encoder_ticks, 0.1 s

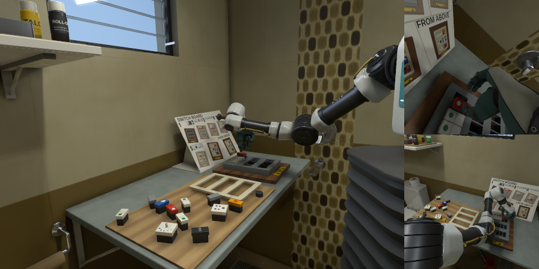R joints 35 35 61 -9 -104 92, 426 -621 94, -1 -1 -100, -45 -89 1, 36, tips 15 21 124, 24 72 125, 7 72 126, -10 40 61, -21 39 56. Torso joints 365. Base. Camera 461 584 393, 14 -97 -18, -99 -14 -4
2451,2448,2747,1940,865,3100,36,15,21,124,24,72,125,7,72,126,-10,40,61,-21,39,56,365,0,0,2048

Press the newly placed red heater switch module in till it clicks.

2449,2452,2733,1952,880,3102,37,15,21,124,24,72,125,7,73,126,-10,40,63,-21,39,58,365,0,0,2048
